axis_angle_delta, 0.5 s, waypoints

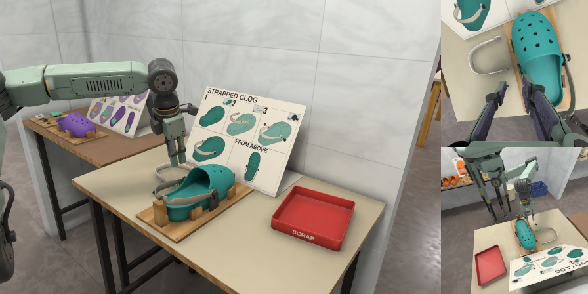R 758 -53 152, 27 5 -96, -60 -77 -21, 32. Base. Camera 29 -409 527, 88 26 -40, 29 -96 1

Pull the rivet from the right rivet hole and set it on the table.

position: -1.7 -7.4 0.7; rotation: 0.14 -0.39 0.91 42.2
base: 0.0 0.0 0.0
